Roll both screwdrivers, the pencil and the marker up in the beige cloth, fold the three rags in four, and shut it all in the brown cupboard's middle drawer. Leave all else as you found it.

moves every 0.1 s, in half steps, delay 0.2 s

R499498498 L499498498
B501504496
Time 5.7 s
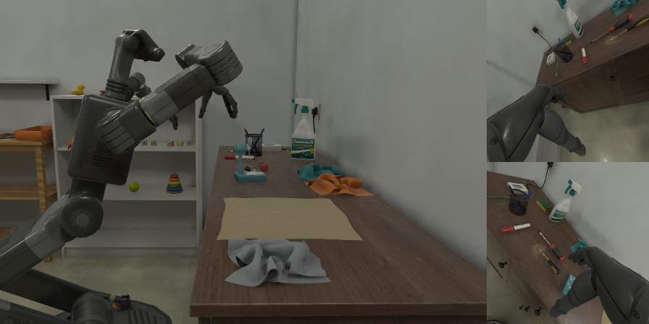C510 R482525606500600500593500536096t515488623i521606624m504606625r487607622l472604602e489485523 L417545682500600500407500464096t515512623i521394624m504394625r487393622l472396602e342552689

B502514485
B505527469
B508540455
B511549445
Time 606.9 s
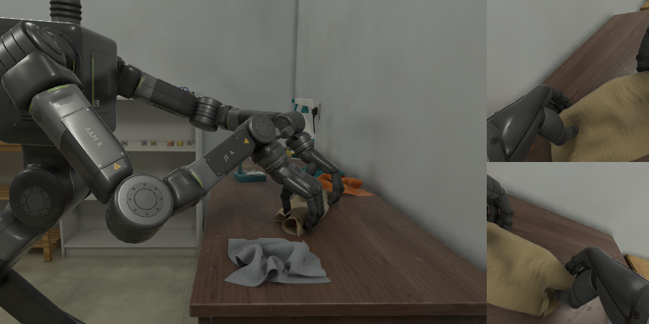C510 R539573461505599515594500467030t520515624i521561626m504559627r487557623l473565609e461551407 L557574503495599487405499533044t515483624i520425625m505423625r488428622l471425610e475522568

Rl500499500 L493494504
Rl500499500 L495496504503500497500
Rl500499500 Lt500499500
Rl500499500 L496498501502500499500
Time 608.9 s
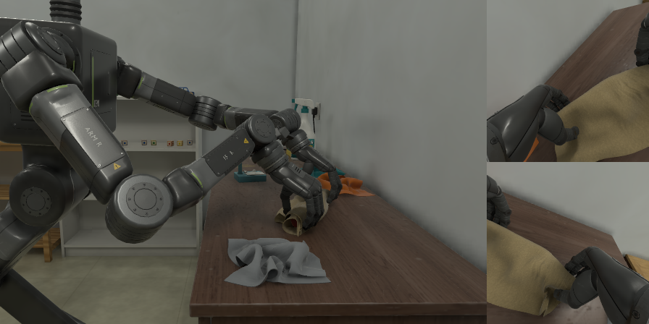C510 R539573461505599514594500467030t520515624i521561627m504559627r488556622l473558609e461551407 L556573504498600492405501533043t515482624i521424625m504424625r487425622l472423609e475522569

Rm500486494l500499500 L498504499
L498504501
Ri498480492m501485494l500499500 L498504501
Rt497534492 L500504500
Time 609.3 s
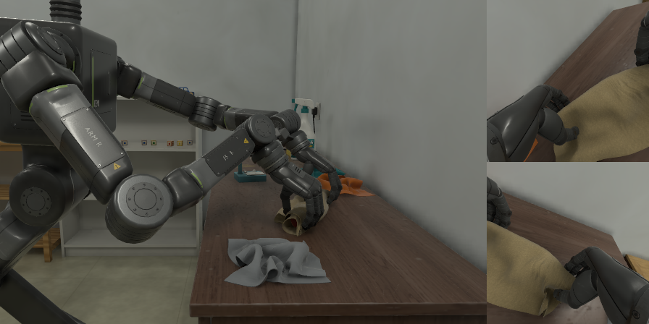C510 R539573461506599514594500467030t520515625i522560627m503558628r488556622l473557609e461551407 L556574504498600492405501533043t515482624i521424625m504424625r487425622l472423609e475522569

Rl500499500 L499502498
L498502499
Ri497479492l500499500
Rl500499500
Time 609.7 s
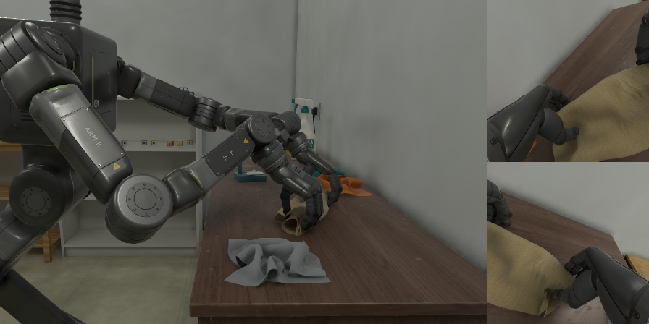C510 R539573461505599514594500467030t521514625i523560627m504558628r488556622l472556609e461551407 L556575504498600492405501533043t515482624i521424625m504424625r487425622l472423609e475523568

hold
Rl500499500
hold
Rl501499500
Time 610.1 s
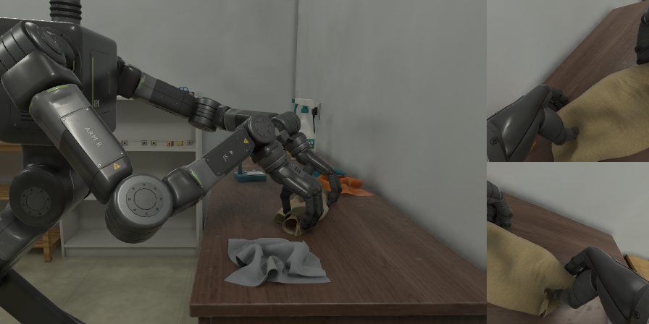C510 R539573461506599515594500467029t520515625i521560627m504558628r488556622l472555609e461551407 L556575504498600492405501533043t515482624i521424625m504424625r487425622l472423609e475523569

Rl501499500
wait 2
Rl500499500 Lt500495500i500504500m500504500r500505500l500505500
Li500505500r500506500
Lt500495500i500505500m500505500r500506500l500505500
Rl500499500 L498500501t500495500i500505500m500505500r500506500l500505500
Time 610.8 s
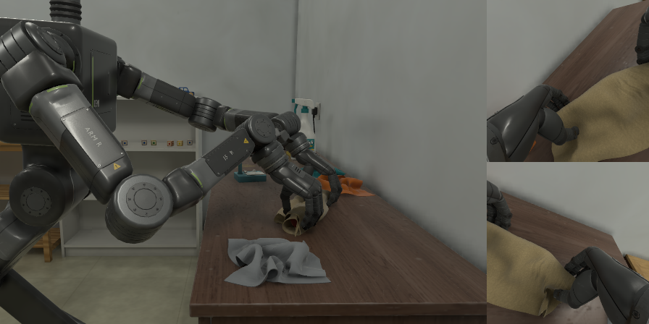C510 R539573461506599514594500467029t521515625i521560627m504558628r488556622l473554609e461551407 L556575504498600492405501533037t515479624i521427625m504427625r487428622l472426609e475523569

Li500505500r500506500l500505500
Lt500495500i500505500m500505500r500506500l500505500
Rl500499500 L500502500t500494500i500505500m500505500r500506499l500505500
Rt497535491 Lt500494500i500506500r500507499l500505500
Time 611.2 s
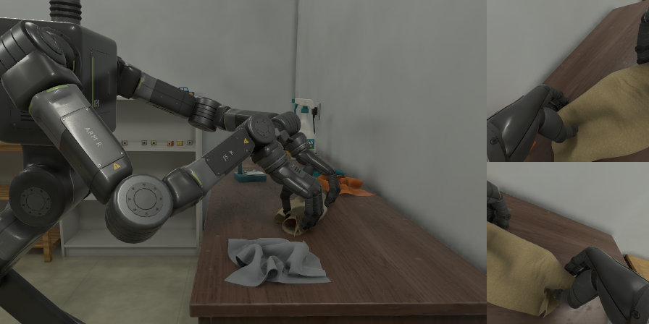C510 R539573461506599514594500467029t521514625i521560627m504558628r488555622l473553609e461551407 L556575504498600492405501533031t515477625i521432625m504431625r487434622l472431609e475523569

L498500501t500493499i500506500m500505500r500506500l501505500
Rl500499500 Lt500497499i500506500m500505500r500505500l501505500
L498500501i500507500m500505500r501506500l500505500
Li500507499m500505500r501507499l500505500
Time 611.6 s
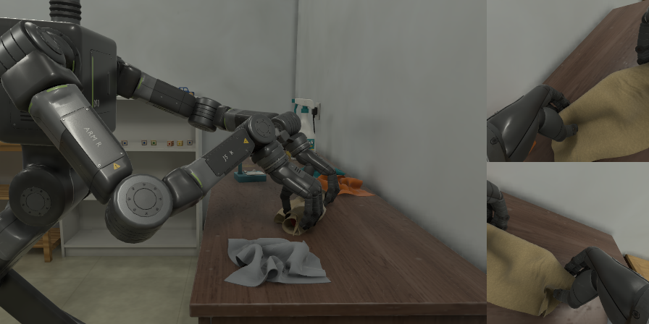C510 R539573461505599514594500467029t521515625i521560627m504558628r488555622l473552609e461551407 L556575504498600492406501533024t515476625i521438626m504437625r487440622l473438609e475523568

Rm501485493l500499499 Li500508499m500505500r501507499l500505500
Li500508499m500505500r500507499l500505500
Rl500499500 L496500501m500506500r500507499l500505500
L496500501i500502499m500506499r500507499l500505500
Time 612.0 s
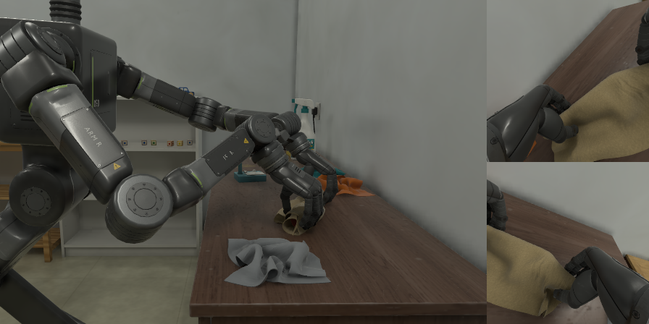C510 R539573461505599514594500467029t521514625i521560627m505558628r488555622l473551608e461551407 L556575504499600492406501533022t515480625i521443626m504442626r487445622l472445609e475523568

L498502501m500506499r501506499l500505500
L498502501m501507499
Rl500499500 L498500501r501505499
R498498501 Lt501488498i500503499m501503498r500503499l501500500
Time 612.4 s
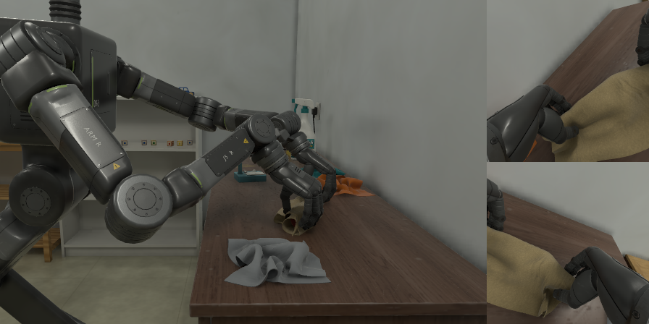C510 R539573461506599514594500467029t522514625i521559627m505557628r488555622l472550609e461551407 L556574504498600492406501533021t514481625i521444626m503446627r487449623l472450609e475522568

Lt501483498i499505499m500504498r500504499
Lt502479496i499507498m500504497r501505498
Rl501499500
L498500499i500506498m500506497l500501500
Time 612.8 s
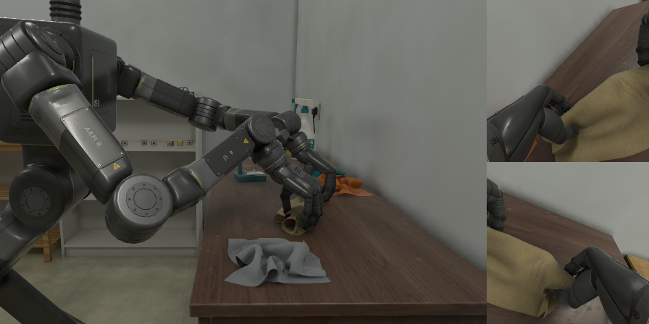C510 R539573461506599514594500467029t522514625i521559627m505557628r488555622l472549609e461551407 L556574504498600492406501533020t514481625i521446625m504446627r486449624l473450609e475522569

Ri499479492
Rt497536491
L498498499
Rm500485493
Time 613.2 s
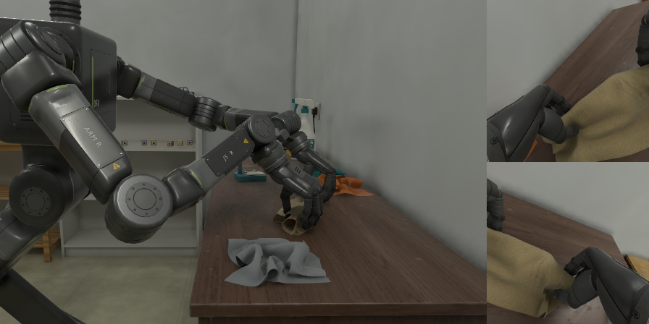C510 R539573461506599515594500467029t522514625i522559627m505557628r488555622l473548609e461551407 L556574504498600492406501533019t514480625i521447625m503446626r487449624l473451610e475522569

hold
Rt496537491
Rm500485493 L498500499
hold
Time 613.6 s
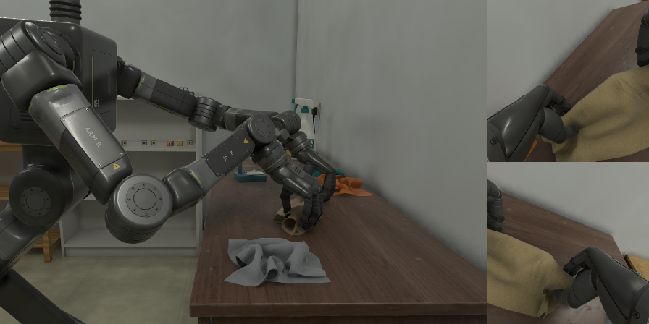C510 R539573460506599515594500467029t522514625i523558627m505557628r488555622l473548609e461551407 L556574504498600492406501533019t514480625i521447626m503446626r487449624l473451609e475522569

hold
hold
hold
Rm500485493
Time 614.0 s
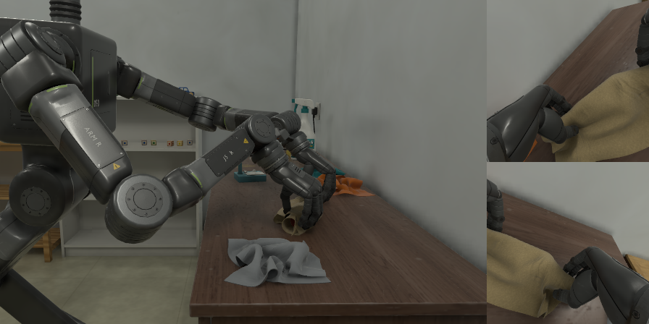C510 R539573461506599515594500467029t521514625i523558627m504557628r488555622l473548609e461551407 L556574504498600492406501533019t515480625i521447626m503446626r487449624l473451609e475522569

L500498500
hold
Rm502485493
Ri497479492
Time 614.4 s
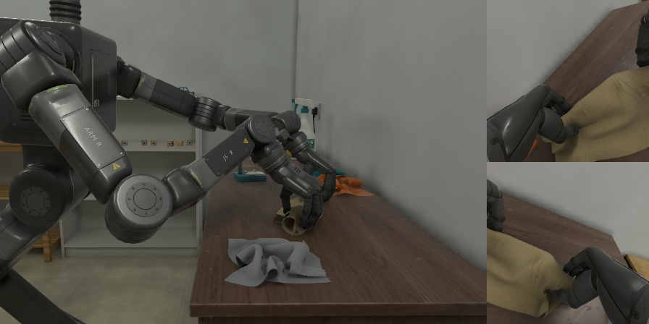C510 R539573461506599515594500467029t521513625i523558627m503556628r488555622l473548609e461551407 L556574504498600492406501533018t515480625i521446626m503446626r487449624l473451609e475522569

hold
Rt497538491 L498500499
Rm501485493
hold
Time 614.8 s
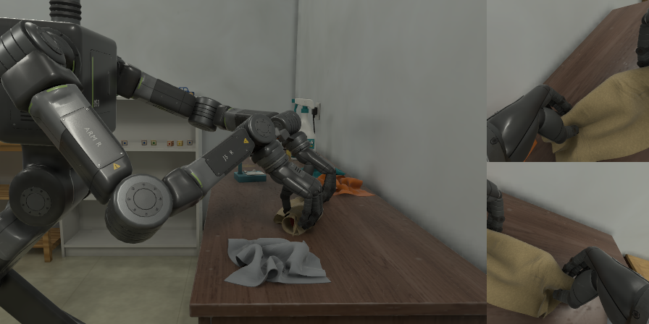C510 R539573460506599515594499467029t521513625i525557627m504556628r488554622l473548609e461551407 L556574504498600492406501533018t515480625i521447626m503446626r487449623l473451609e475522569

Rm501485493
Rt497540490
Rm501485493
hold
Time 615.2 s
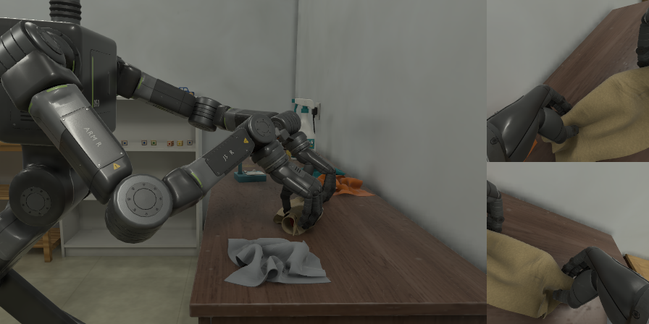C510 R539573460506599515594499466029t521512625i525556627m504555628r488554621l473548609e461551407 L556574504498600492406501533018t515480625i521446626m503446626r487449623l473451609e475522569

Rt497541490i494480492m501484493
Ri494480492
Ri496479492
Rt500542490i501478492
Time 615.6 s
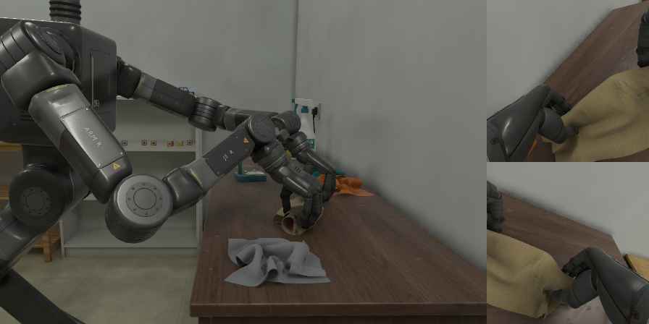C510 R539573461506599515594500467029t518512625i518557627m502555629r488554621l473548609e461551407 L556574504498600491406501533018t515479625i521446626m503446626r487449623l473451609e475522568

hold
Ri500477491
Rt498543489 L500498500
Rt497544489
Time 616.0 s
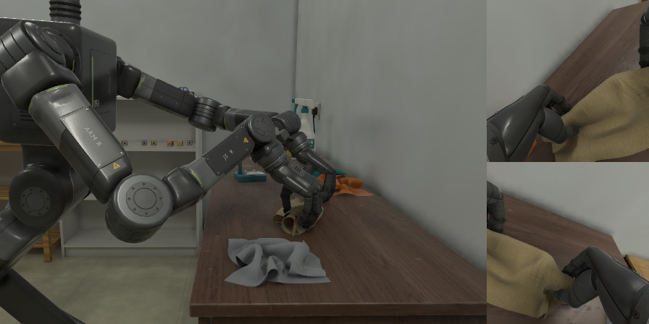C510 R539573460506599515594499467028t521511625i526555627m502554629r488553621l473548609e461551407 L556574504498600492406501533018t515479625i521446626m503446626r487449623l473451609e475523569

hold
hold
hold
hold
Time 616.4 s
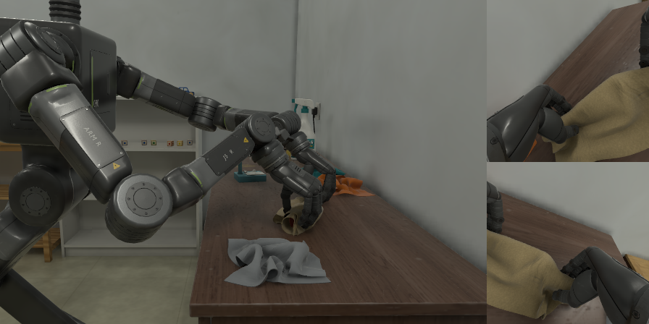C510 R539573460506599515594500466028t521511626i526555627m502554629r488552621l473548609e461551407 L556574504498600492406501533018t515479625i521446626m503446626r487449623l473451609e475522568

hold
hold
hold
hold
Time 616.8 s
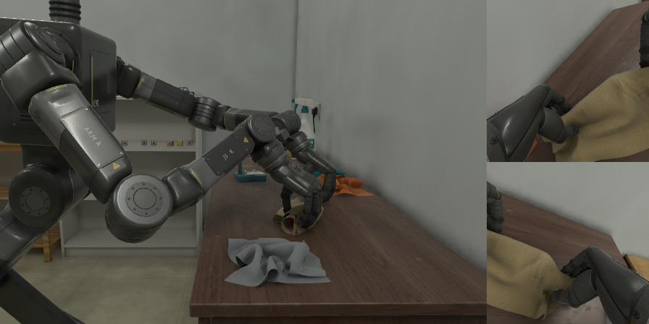C510 R539573460506599515594500466028t521511626i526555627m502553629r488552621l473548609e461551407 L556574504498600492406501533018t515479625i521446626m503446626r487449623l473451609e475522568

hold
hold
hold
hold
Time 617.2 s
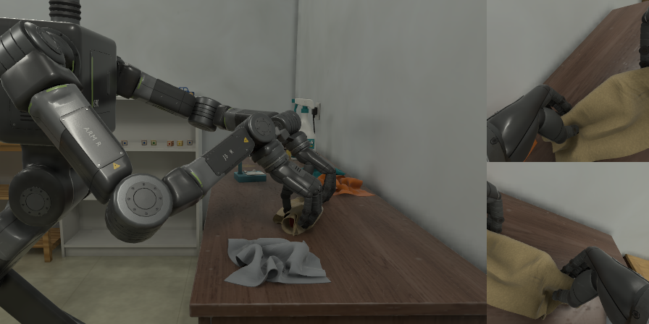C510 R539573460506599515594500466028t521511626i526555627m502553629r488552621l473548609e461551407 L556574504498600492406501533018t515479625i521446626m503446626r487450623l473451609e475522568

hold
hold
hold
hold
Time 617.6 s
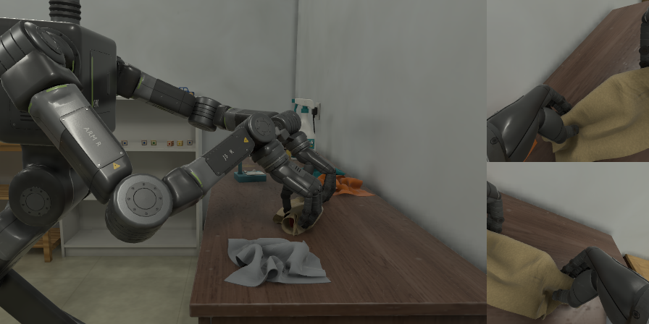C510 R539573460506599515594500466028t521511626i526555627m502554629r488552621l473548609e461551407 L556574504498600492406501533018t515479625i521446626m503446626r487450623l473451609e475522568

hold
hold
hold
hold
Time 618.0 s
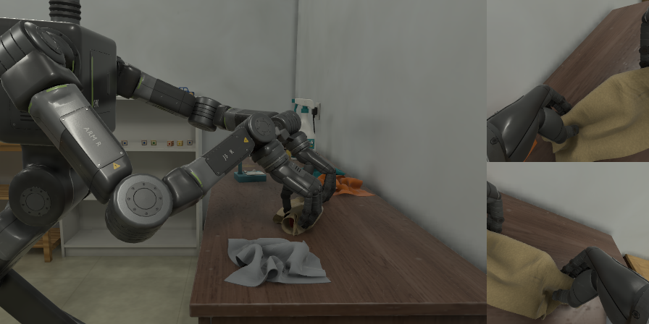C510 R539573460506599515594500466028t521511626i526555627m502554629r488552621l473548609e461551407 L556574504498600492406501533018t515479625i521446626m503446626r487450623l473451609e475522568

hold
hold
hold
hold
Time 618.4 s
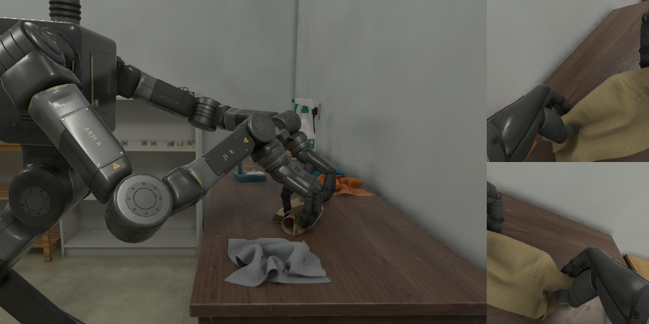C510 R539573460506599515594500466028t521511626i526555627m502554629r488552621l473548609e461551407 L556574504498600492406501533018t515479625i521446626m503446626r487450623l473451609e475522568

hold
hold
hold
Lt502481497
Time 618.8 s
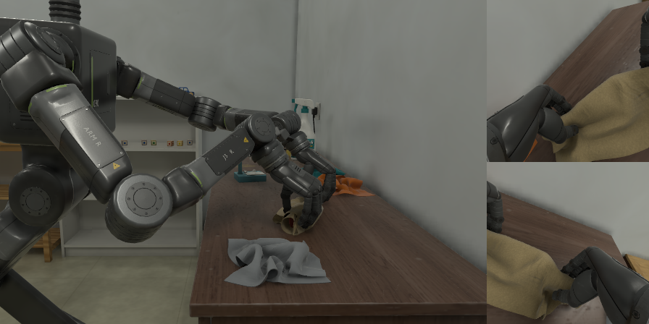C510 R539573460506599515594500466028t521511626i526555627m502553629r488552621l473548609e461551407 L556574504498600492406501533017t514479625i521446626m503447626r487451623l473451609e475522568

hold
hold
Li499507498m501506498
Lt502481496
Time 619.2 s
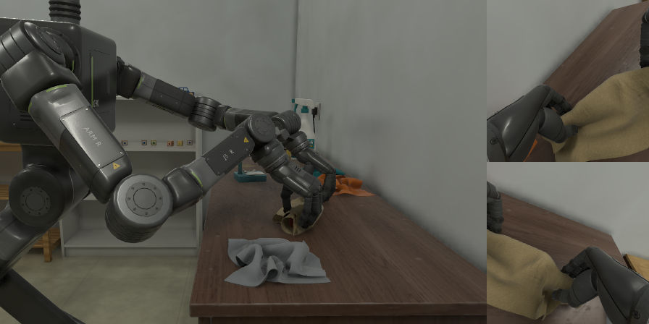C510 R539573460506599515594500466028t522511626i526555627m502553629r488552621l473548609e461551407 L556574504498600492406501533016t514478625i521446626m503447626r487451623l473451609e475522568

R499502502t496542490i494480492m502487493 Lt503475494i499511496m501508497r501504498
R499500502t496541491i494481492 L498496499t503472492i499512495m501509496
R498494501t496538493i496481493m503487494 L498492499
R497488497e504492493 L498486501i499513495
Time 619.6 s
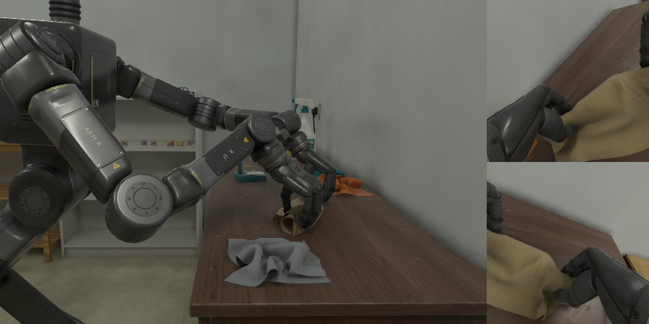C510 R539573461505599515594500467028t520511626i518555627m501554629r488552621l473548609e462551407 L556574504498600491406501533014t513476625i521446626m504448627r487451623l473451609e475522568

R497480497t497537492 L498480501
R498476499t496538492 L498474501t503474493
R496474499 L496472499m501509496
R494472500 L496472499
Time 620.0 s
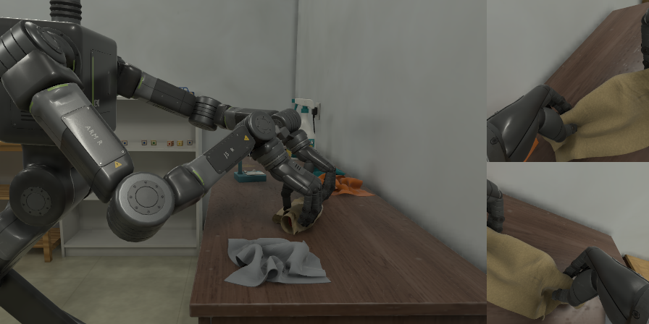C510 R539570461505599514594500467029t522511626i518555627m504555629r488552621l473548609e462550406 L556571504498600492406501533013t514475625i521445626m504447627r488452622l473451609e475521569

R494472500 L494474500t503475493
R494474500 L493474498
R494474500 L492476500
R494474500 L492476500m500510495
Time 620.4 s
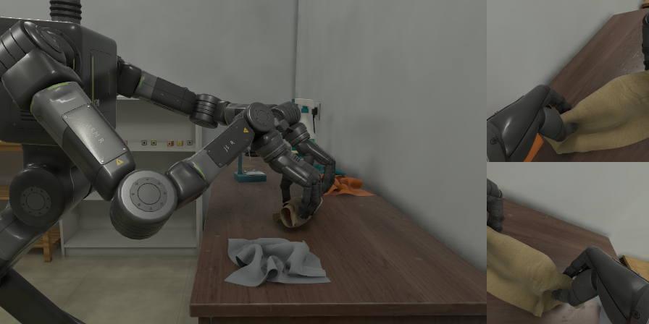C510 R538566460506599514594500467029t522511626i518555627m504555629r488552621l473548609e464549406 L555567504498600492405501533013t514474625i521445627m505447627r488453622l473451609e475519570

R492474500 L492474500
R492474500 L492474500
R492474500 L491474498t503475493
R492474500 L491476498
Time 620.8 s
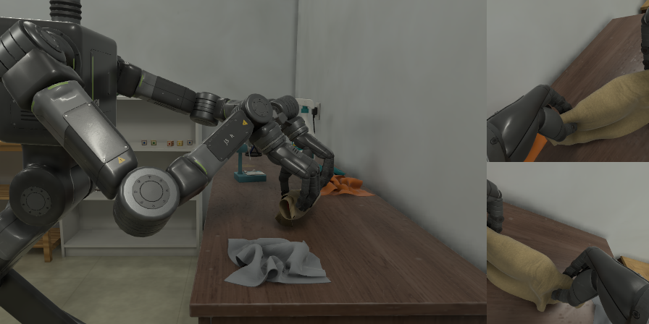C510 R537561460506599514594499467029t523511626i518555627m504555629r488552621l473548609e465548407 L554562504498600492405501533012t514474625i521445627m505447627r488454622l473451609e475518572

R492478500 L491478498i499515495
R492480500 L492480500
R494482500 L494482500
R496486499 L496486499i498516494
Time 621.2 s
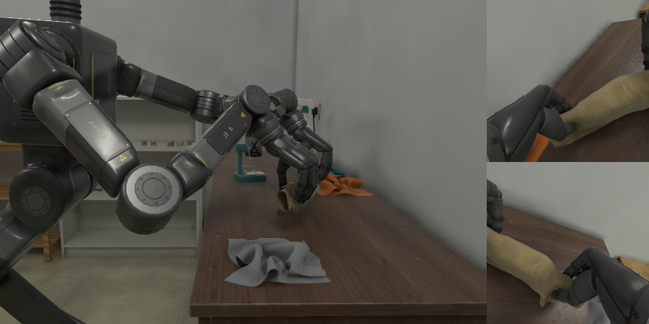C510 R536558460506599514594499467029t523511626i518555627m504555629r488552621l473548609e466547407 L553559504498600492405501533013t514474625i522445627m505447627r488454622l473451609e475517573

Lm500510495
hold
hold
hold
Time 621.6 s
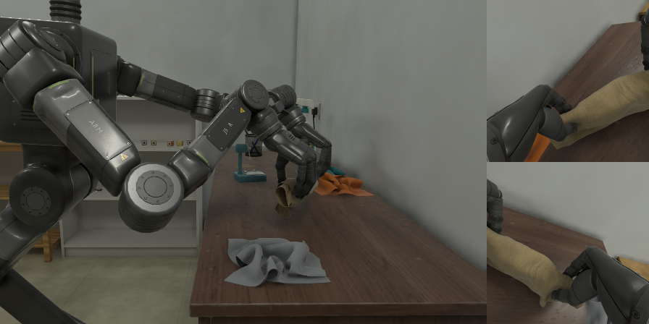C510 R535556460506599514594500467029t523511626i518555627m504555629r488552621l473548609e466547407 L552557504498600492405501533012t514474625i521445627m504448627r488454621l473451609e475516573

hold
hold
hold
hold
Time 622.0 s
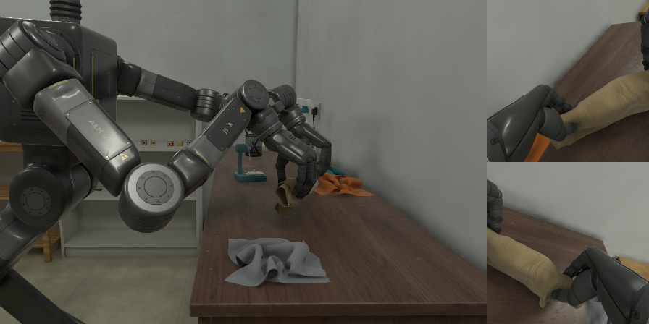C510 R535556460506599514594500467029t524511626i518555627m504555629r488552621l473548609e466547407 L552557504498600492405501533012t514474625i521445627m504448627r488454621l473451609e475516573

hold
R496496501502498499500 L494498502500498500500
R495498504502496499500 L491498505500496500500
R493498506500494500500 L484498511500494500500
R493498510500490500500 L479498514500490500500
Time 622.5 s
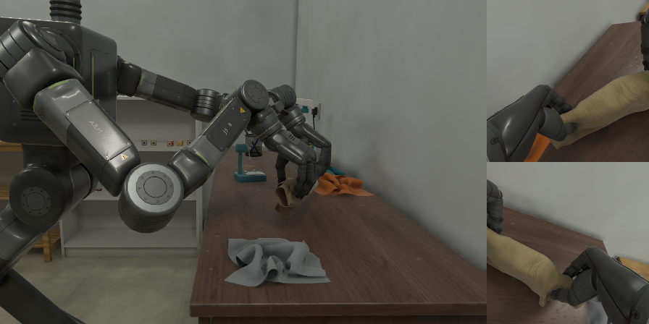C510 R535556461506599515595500468029t524511626i518554627m504555629r488552621l473548609e466547407 L552557504498600491405501532012t514474625i521445627m504448627r488454621l473451609e475516573

R492498515500488500500 L472498518500488500500
R490498515500486500500 L466500520500486500500
R488500516500486500500 L465500523500486500500
R488500516500484500500 L465500523500486500500e483500528
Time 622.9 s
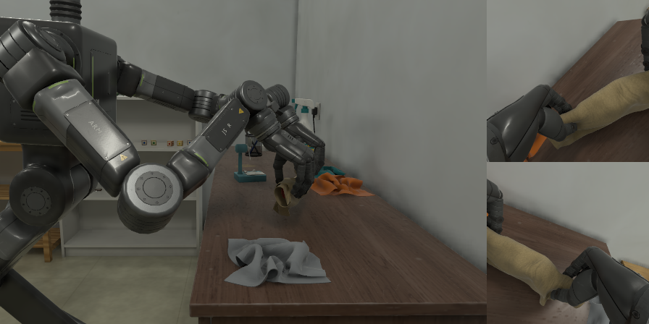C510 R534556464504599515597500476029t524511626i518554627m504555629r488553621l473548609e466547407 L546557508499600491403501523012t514474625i521445627m504448627r488454621l473451609e472517578

R488500516502484499500 L467500522500484500500
R490500515502484499500 L466502520500484500500
R490500515500486500500 L464502521500486500500
R488502518500486500500 L464502521500488500500
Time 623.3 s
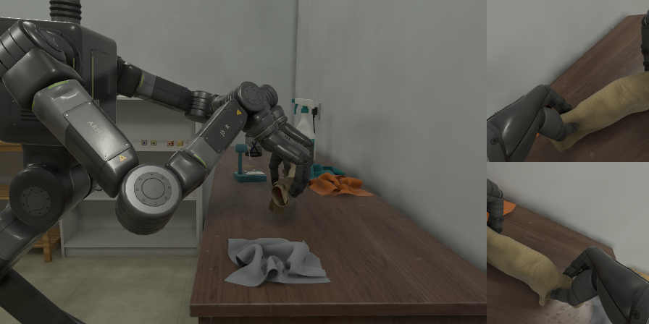C510 R532557467503599516599499486029t525511626i518554627m504554629r488553621l473548609e465547406 L540558512500600491401501513012t514474625i521445627m504448627r488454621l473451609e468518583

R485504519500488500500 L466504520500488500500
R484506517500488500500 L466506518500488500500
R484508517500488500500e499502496 L466508518501488502500
R485508519502488499500e499502496 L466508518501488502500
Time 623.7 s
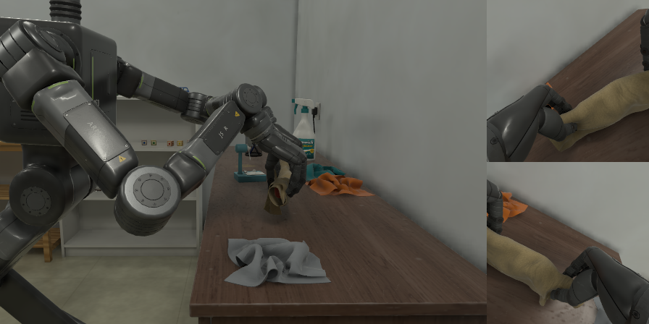C510 R529558470501599515600499494029t525511626i518554626m504555629r488553621l473548609e465548406 L533559516501600491400502505012t514474625i521445627m504448627r488454621l473451609e464519587

R485508519502488499500e498502499 L466508520502488499500
R484506517500488500500 L464508519502488499500
R482508518500488500500 L464508519500490500500
R482508518500490500500 L466508518500490500500
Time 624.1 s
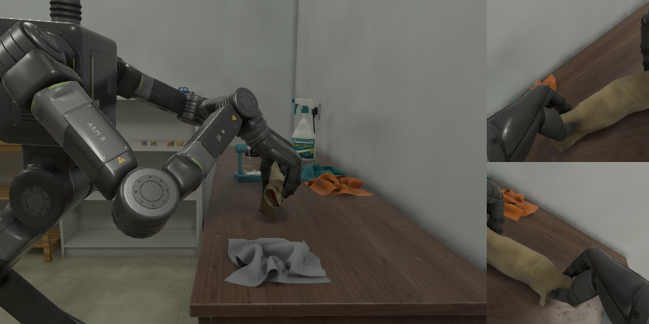C510 R527560474500599516600499502028t525511626i518554626m504555629r488553621l473548609e464548406 L527561520502600492400501497012t514474625i521445627m504448627r488455621l473451609e461521591

R482508518500490500500 L468508518500488500500
R481508514500490500500 L466510514500488500500
R476512511500492500500 L463514510
R471516506 L463514509e482500516
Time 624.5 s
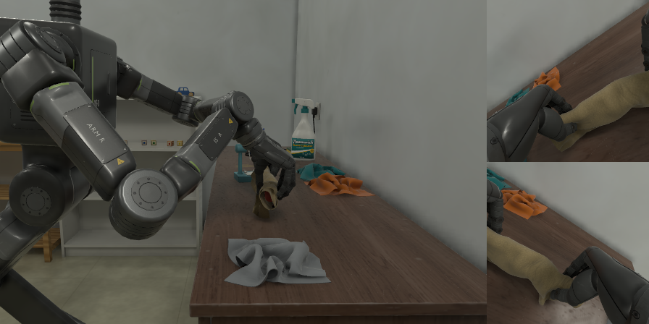C510 R523562477499599516600499509028t525511626i518554626m504554629r488553621l473548609e463550406 L521563524502600491401501490012t514474625i521445627m504448627r488455621l473451609e456522594

R468518505 L464516506e483500513
R468518503 L466516504e482502511
R465518502 L465518502e482506509
R465516500 L465518500
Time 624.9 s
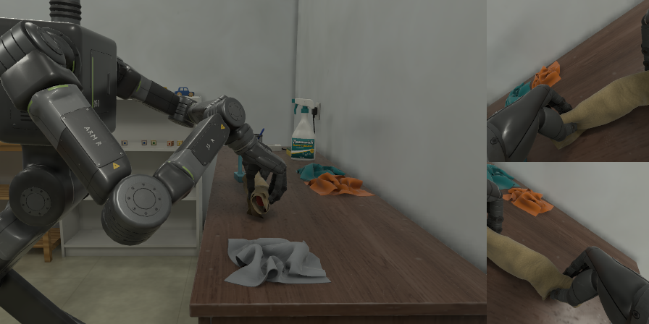C510 R517566479499599515600499510028t525511626i518554626m504555629r488553621l473548609e460552406 L514567525502600491401501490012t514474625i521445627m504448627r488455621l473451609e453523597

R463516500 L463518500
R463514500 L463516500
R462516498 L462516498
R464514498 L464512498
